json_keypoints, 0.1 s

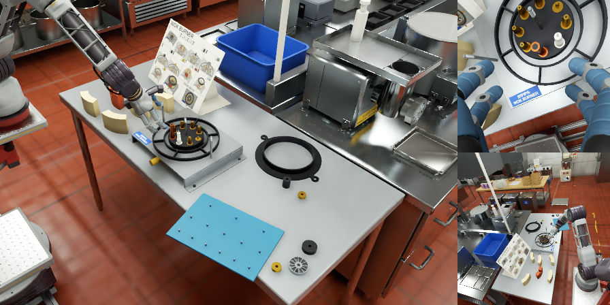R 644 -458 181, 50 5 -87, -40 -87 -28, 87, tips 18 -54 147, 18 49 147, -18 49 147, -18 -50 147. Base. Camera 39 -1474 1012, 52 55 -65, 74 -67 3
{"arm": {"points": [584.6, -464.3, 285.0, 665.5, -411.2, 196.2, 623.2, -504.6, 166.1], "thumb": [18.4, -54.0, 146.8], "index": [18.4, 48.9, 146.8], "middle": [-18.4, 49.0, 146.8], "ring": [-18.4, -49.7, 147.1]}, "base": [0.0, 0.0, 0.000]}

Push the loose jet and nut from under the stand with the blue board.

{"arm": {"points": [542.6, -501.7, 269.1, 644.0, -462.5, 201.1, 597.3, -524.5, 155.4], "thumb": [18.4, -46.5, 146.8], "index": [18.4, 36.9, 146.8], "middle": [-18.4, 37.5, 146.8], "ring": [-18.4, -38.7, 147.1]}, "base": [-0.1, -0.1, 0.000]}
